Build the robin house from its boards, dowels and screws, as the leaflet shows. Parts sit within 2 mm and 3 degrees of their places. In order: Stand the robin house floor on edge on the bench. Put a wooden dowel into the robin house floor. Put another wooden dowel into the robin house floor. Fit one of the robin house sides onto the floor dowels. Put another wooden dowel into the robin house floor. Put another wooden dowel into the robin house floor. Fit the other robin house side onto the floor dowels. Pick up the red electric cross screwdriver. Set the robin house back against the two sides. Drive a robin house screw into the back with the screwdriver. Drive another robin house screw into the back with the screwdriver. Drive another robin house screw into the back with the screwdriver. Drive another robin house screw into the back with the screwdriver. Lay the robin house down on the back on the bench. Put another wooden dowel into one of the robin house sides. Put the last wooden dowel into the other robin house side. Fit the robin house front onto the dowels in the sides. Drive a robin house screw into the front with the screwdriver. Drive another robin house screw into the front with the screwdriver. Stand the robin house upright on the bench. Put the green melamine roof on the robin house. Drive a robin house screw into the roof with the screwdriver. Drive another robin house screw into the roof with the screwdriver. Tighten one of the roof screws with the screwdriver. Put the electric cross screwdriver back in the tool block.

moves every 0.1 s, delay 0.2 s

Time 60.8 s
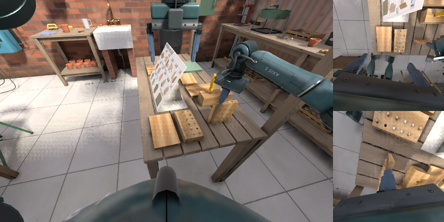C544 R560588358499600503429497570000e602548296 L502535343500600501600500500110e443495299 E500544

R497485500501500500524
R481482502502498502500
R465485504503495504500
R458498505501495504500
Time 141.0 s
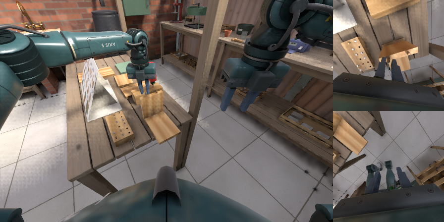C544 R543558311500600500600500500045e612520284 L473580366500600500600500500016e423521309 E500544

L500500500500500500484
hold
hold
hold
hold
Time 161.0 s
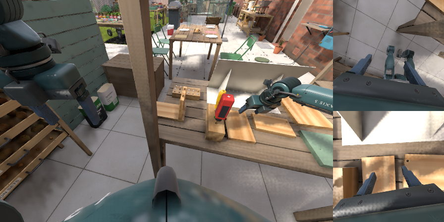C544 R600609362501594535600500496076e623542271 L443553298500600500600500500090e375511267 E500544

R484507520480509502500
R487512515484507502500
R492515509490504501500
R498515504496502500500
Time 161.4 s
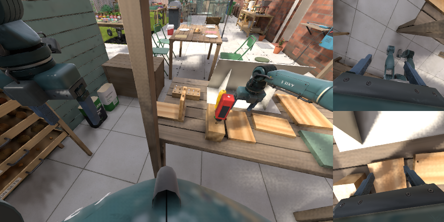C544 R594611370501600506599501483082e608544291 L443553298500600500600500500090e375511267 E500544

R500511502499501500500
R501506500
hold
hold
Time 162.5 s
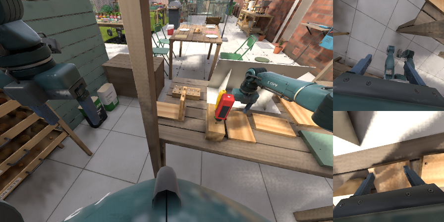C544 R593617372500600500598500480082e599547298 L443553298500600500600500500090e375511267 E500544

hold
R500501500
R501506500
R501512501
R501515501
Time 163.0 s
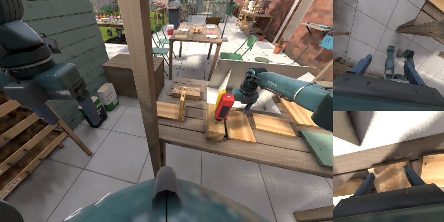C544 R593617372500600500598500480082e599547298 L443553298500600500600500500090e375511267 E500544

R500513500
R500515500500500500500
R500516499
R500518499
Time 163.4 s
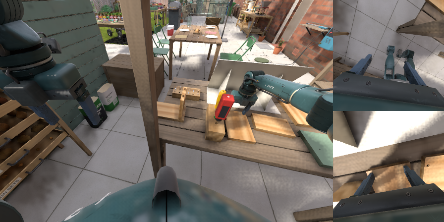C544 R593620373501600501598500480082e597549300 L443553298500600501600500500090e375511268 E500544

R500519499
hold
hold
hold
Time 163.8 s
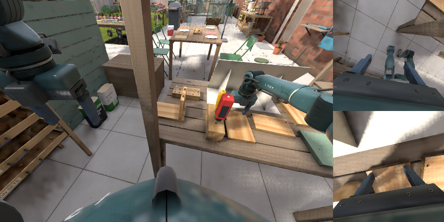C544 R593620373501600501598500480082e597550300 L443553298500600501600500500090e375511268 E500544

R500520497500500500500
R500520493500500499500
R498520486
R497520478
R498521473
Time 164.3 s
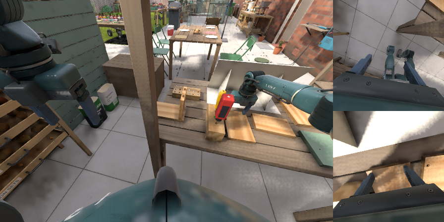C544 R593620373501600502598500480082e598549299 L443553298500600501600500500090e375511268 E500544

R499521472
R498521468
R497521465
R497522464
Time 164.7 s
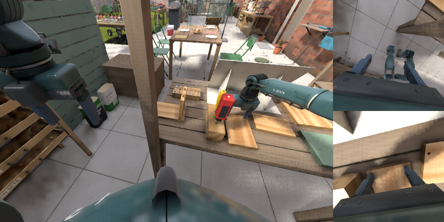C544 R591620364501600503598500480082e607548292 L443553298500600500600500500090e375511268 E500544

R498522465
R498522464496500499500
R499522465496501499500
R503522467496504500500
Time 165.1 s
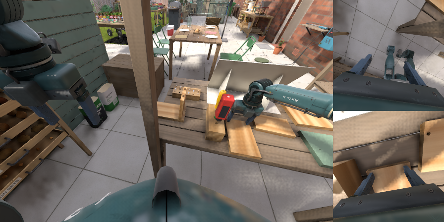C544 R590620353501600504598500480082e615546285 L443553298500600500600500500090e375511268 E500544

R507522470496507500500
R512522473496511500500
R517522476496515500500
R520521478496518500500
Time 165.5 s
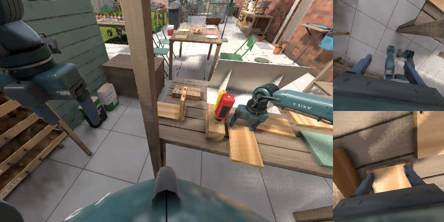C544 R590620344501600504596500473082e620546277 L443553298500600500600500500090e376511268 E500544

R521521480496518500500
R520521482496517500500
R519521485497516500500
R516521487498512500500
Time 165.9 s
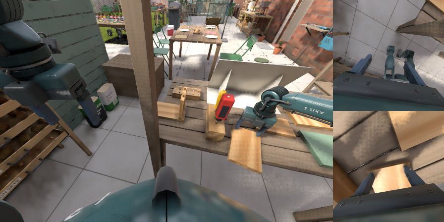C544 R596620339501600502588500452082e623545272 L443553298500600501600500500090e376511268 E500544

R513520489498509499500
R510520491
hold
hold
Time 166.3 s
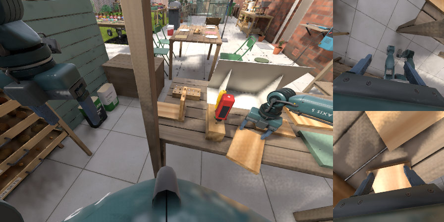C544 R599620337501600501580500440082e625545269 L443553298500600501600500500090e376511268 E500544

R506521494499502499500
R504521495500504500500
R507520493500508500500
R511520487499513500500
R515520480499517501500
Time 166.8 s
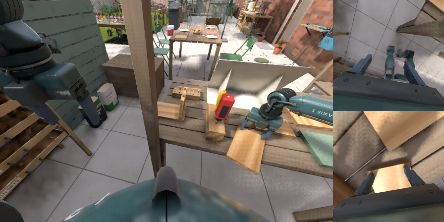C544 R599620337501600502580500439081e625545269 L443553298500600501600500500090e376511268 E500544

R517520479499518500500
R517520480500518500500
R518520478500519500500
R517520478499519501500
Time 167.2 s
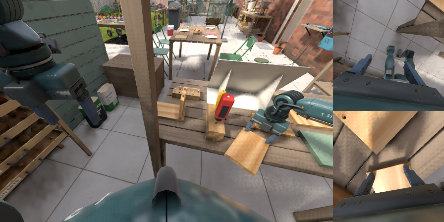C544 R603620332502600501566500425081e627544264 L443553298500600501600500500090e376511268 E500544

R516520480499520501500
R514520483500520500500
R513520486500520500500
R511520488500519500500
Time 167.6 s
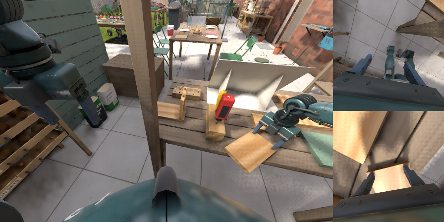C544 R609620327502600501543500410081e630544258 L443553298500600501600500500090e376511268 E500544

R510519489500519500500
R508519490500519500500
R508519491500520500500
R504519494500519500500
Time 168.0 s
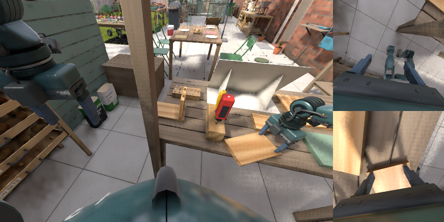C544 R613620324502600500518500402081e630543254 L443553298500600500600500500090e376511268 E500544

R503519495500519499500
R499519494500519499500
R497519494500519500500
R497519494500519500500
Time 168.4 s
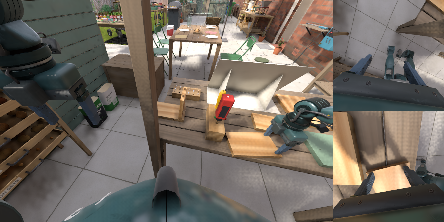C544 R614620323502600500491500400081e631543253 L443553298500600500600500500090e376511267 E500544

R500518496500517499500
R501519496499514498500
R501519495499510499500
R501519495500507499500
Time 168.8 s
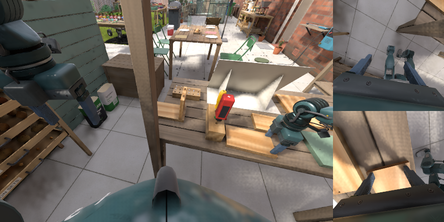C544 R613620322501600500466500406081e631543253 L443553298500600501600500500090e376511268 E500544

hold
hold
hold
R500519496499503499500
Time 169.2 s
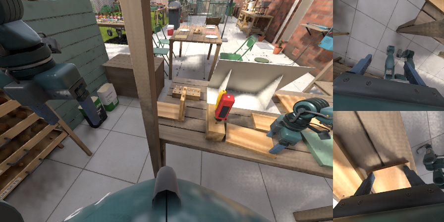C544 R613620322500600500459500409081e631543253 L443553298500600501600500500090e375511268 E500544

R499519498500504500500
R497518498500508500500
R495518497500514500500
R492518495500518500500
R493518493499520499500
R495518493499520499500
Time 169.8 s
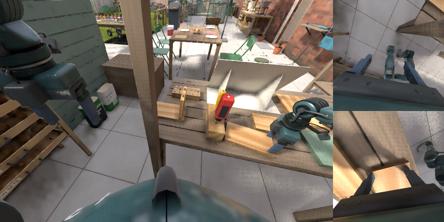C544 R612620323500600500451500413081e630543253 L443553298500600501600500500090e375511268 E500544

R494518493500519500500
R490518492500519500500
R491518493499520499500
R490518494499520499500
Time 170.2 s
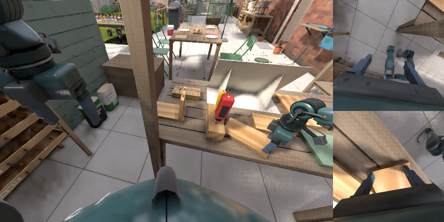C544 R609620321500600500429500429081e631544253 L443553298500600501600500500090e375511268 E500544

R486519494499519500500
R487518495499519500500
R483518495499519500500
R481518496499520500500
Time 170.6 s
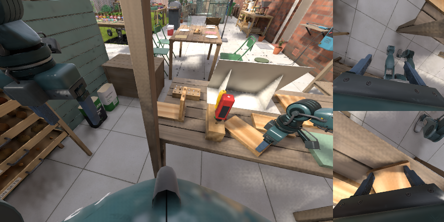C544 R605620320500600500412500452081e631544253 L443553298500600501600500500090e376511268 E500544

R479518496499520500500
R479518496499519500500
R479518495499518500500
R479517495499519500500
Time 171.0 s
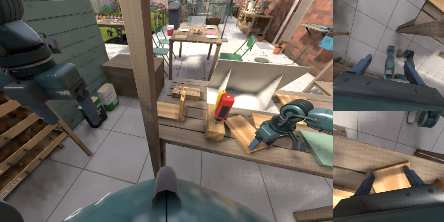C544 R598620319500600500402500478081e630545255 L443553298500600501600500500090e375511268 E500544

R478518495499519500500
R478517495499519500500
R479518495499518500500
R482517496499515500500
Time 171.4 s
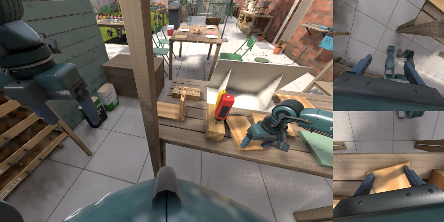C544 R591620319500600500400500504081e629546257 L443553298500600501600500500090e375511268 E500544

R487517496499510500500
R491517496499505500500
R494517496499502500500
hold
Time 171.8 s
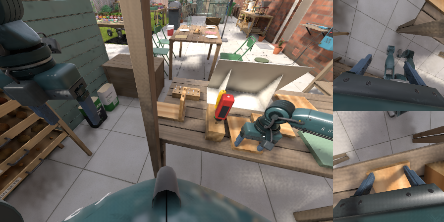C544 R585620318500600501403500524081e628547260 L443553298500600501600500500090e375511268 E500544

hold
R498509498
R500501500500500500500
R500496500
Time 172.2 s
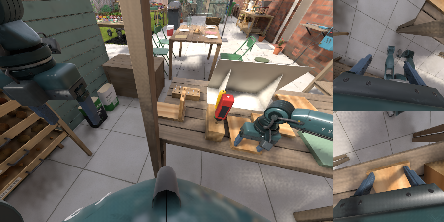C544 R584620318500600501403500526081e628547260 L443553298500600501600500500090e375511268 E500544

R500491500
R500487500
R501486504500498500478
R505484521499485500500
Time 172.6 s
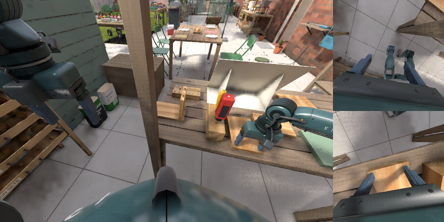C544 R584617317500600501403500526082e628546258 L443553298500600500600500500090e375511267 E500544

R509484538499471500500
R509491543499467500500
R508499538500470500500
R506509527500478500500
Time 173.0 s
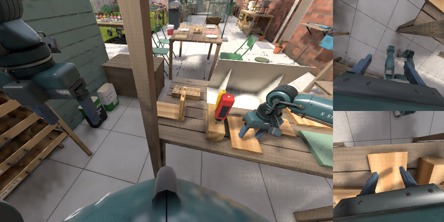C544 R586611328500600500400500499060e627546263 L443553298500600500600500500090e375511267 E500544

R504515516500487500500
R502515507500494500500
R501511503
hold
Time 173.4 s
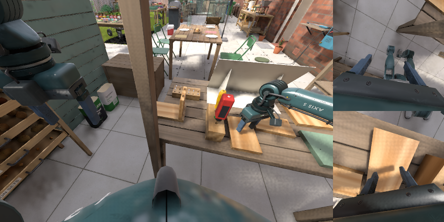C544 R589615338500600499404500472060e622548272 L443553298500600500600500500090e375511267 E500544

hold
hold
R501502499
R501509500
R501515500501499499500
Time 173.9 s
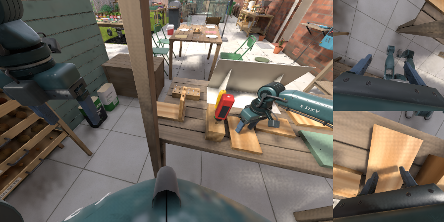C544 R589617338500600500404500471060e622549272 L443553298500600500600500500090e375511267 E500544

R501516500
R500514500500500500500
R501516500
R501517499
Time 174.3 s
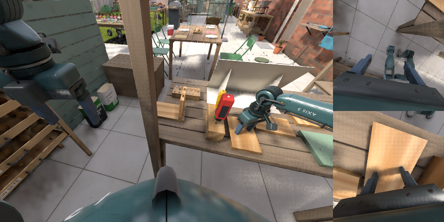C544 R589620339500600501405500470060e622550273 L443553298500600501600500500090e375511268 E500544

R500518497
R498519493
R495519486
R492519477
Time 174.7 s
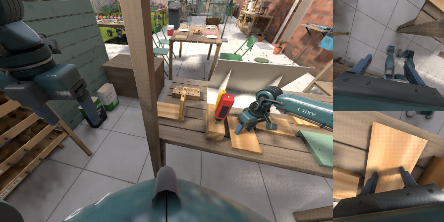C544 R589620339500600501404500470060e622550273 L443553298500600501600500500090e375511268 E500544

R491519471
R493519471
R492519471
R492520470
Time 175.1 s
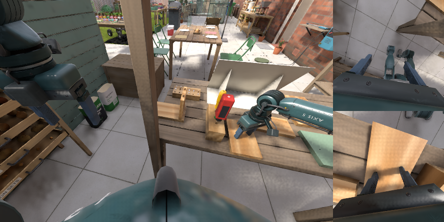C544 R586620332500600502404500471059e624550269 L443553298500600500600500500090e375511268 E500544

R494520475
R496520481
R498519486
hold
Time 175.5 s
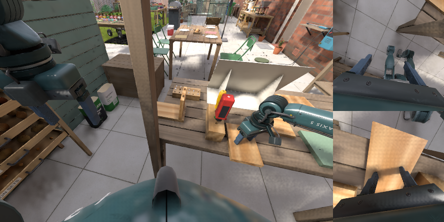C544 R583620325499600503404500471059e626549264 L443553298500600500600500500090e375511268 E500544

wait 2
R500519492499499499500
R500519494500500499500
R499519490
R499519486498500499500
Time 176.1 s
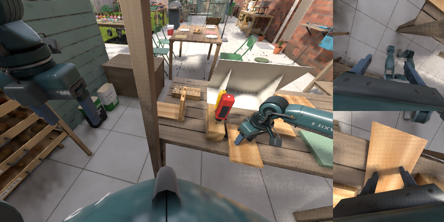C544 R583620324499600504404500471059e627549263 L443553298500600500600500500090e375511267 E500544

R498519483
R500519486
R502519492
hold
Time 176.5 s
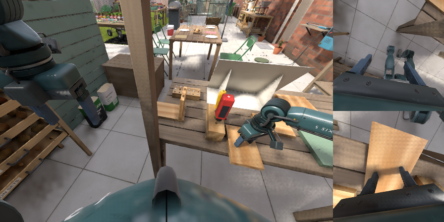C544 R582620322499600505404500471059e628548262 L443553298500600501600500500090e376511268 E500544

hold
R501511497499500499500
R501503499500500499500
R501498499
R500492499
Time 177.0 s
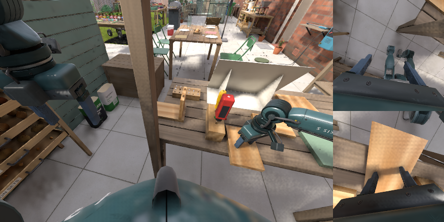C544 R582620321498600505404500471059e628548261 L443553298500600500600500500090e375511267 E500544

R499483500
R499479501
R500481501
R500487500
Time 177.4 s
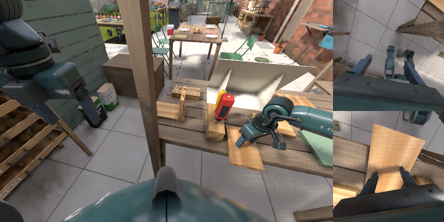C544 R581616320499600505404501471060e628547260 L443553298500600500600500500090e375511267 E500544

R500493499500500501500
hold
hold
R500501501
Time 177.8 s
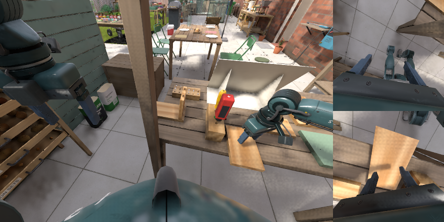C544 R581610320499600505404500471060e628546259 L443553298500600500600500500090e375511267 E500544

hold
B498504496
B495511489
B492518481
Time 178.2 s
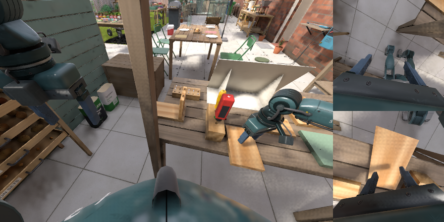C544 R581610321499600505404500471060e628546259 L443553298500600500600500500090e375511267 E500544

B490524475
B487530470
B486534466
B485535464
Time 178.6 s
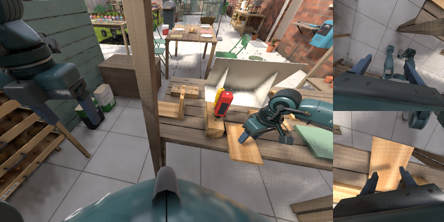C544 R581610321499600505404500471060e628546259 L443553298500600500600500500090e375511267 E500544

R500500500 B486534464
B486532466
B488528470
B490522476
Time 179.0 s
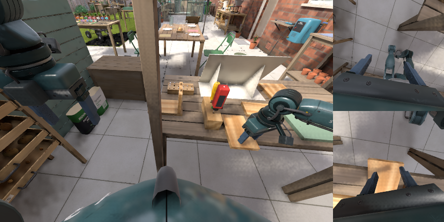C544 R581610320499600505404500471060e628546259 L443553298500600500600500500090e375511267 E500544

B493516483
B496508491
hold
hold
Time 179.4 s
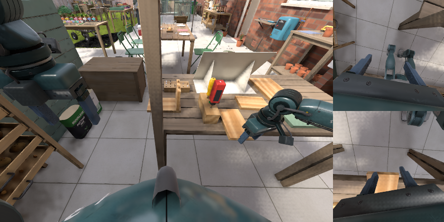C544 R581610320499600505404500471060e628546259 L443553298500600500600500500090e375511267 E500544

hold
hold
hold
hold
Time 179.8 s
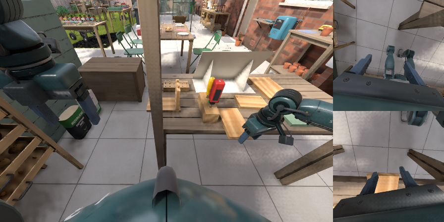C544 R581610320499600505404500471060e628546259 L443553298500600500600500500090e375511267 E500544

hold
Re500504499
Re499510499
Re499513498
Re499514497
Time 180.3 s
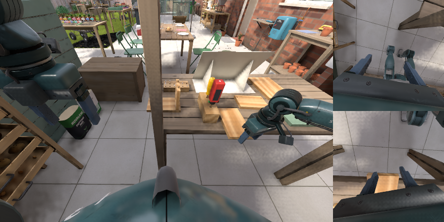C544 R581610321499600505404500471060e628546259 L443553298500600500600500500090e375511267 E500544

Re498514498
Re498513498
Re498514498
Re497515498
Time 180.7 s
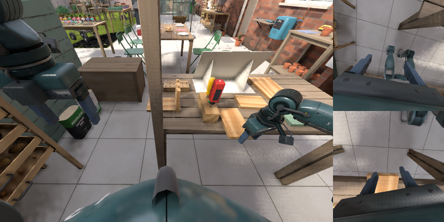C544 R581610321499600505404500471060e628552258 L443553298500600500600500500090e375511267 E500544

Re496517498
R500500499e495518498
R500501499e494521498
Re493522499
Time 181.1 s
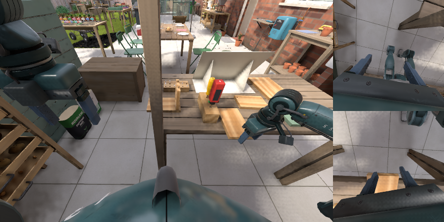C544 R581610321498600505404500471060e626558257 L443553298500600500600500500090e375511267 E500544

Re491524499
R500500500500500500490e490525498
R500501500501498501500e494517495
R500502500503496503500e500505491
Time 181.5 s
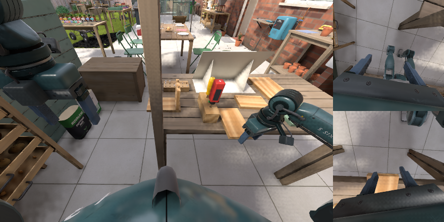C544 R581610321498600506404500471060e624567256 L443553298500600500600500500090e375511267 E500544

R499504502508491507500
R499505503513486510500
R498505503517483511500
R498505503519483511500
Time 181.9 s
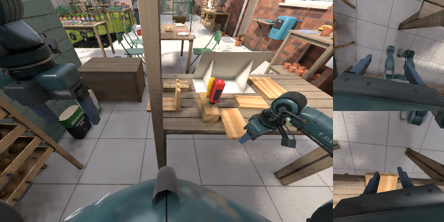C544 R581611321493599511406497465050e623571251 L443553298500600500600500500090e375511267 E500544

R498505504520484510500e510476468
R498504504520485507500e502496469
R498504503520486505500e495515468
R499506502523487503500e488527463
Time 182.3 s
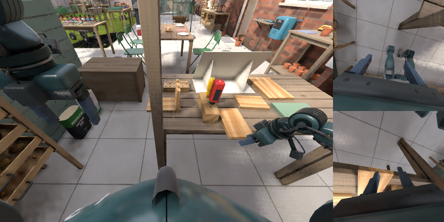C544 R580614322472591531419495442050e629561238 L443553298500600500600500500090e375511267 E500544

R501506502527487501500e483530460
R503506502529489497500
R503506502530491494500
R502506502530493490500
